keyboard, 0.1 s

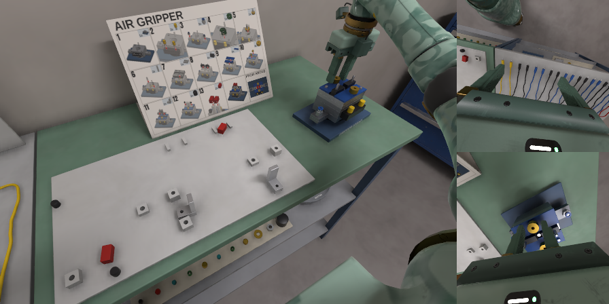R 304 333 574, -2 100 1, 93 2 37, 34. L -447 195 -116, 0 100 0, -88 0 -48, 110. Base. Head -29 49. Camera 1317, 0 75 66, 100 0 0

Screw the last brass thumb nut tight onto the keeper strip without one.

R> x34
